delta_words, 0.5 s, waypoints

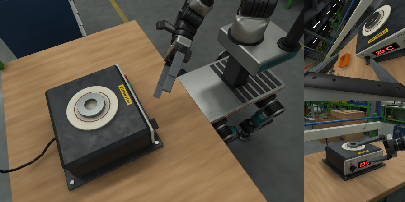R 6 529 389, -38 35 -86, -22 86 45, 128. Camera 707, -4 83 55, 100 5 0

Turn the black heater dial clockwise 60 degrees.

R up 7 away 1 tipaway 0
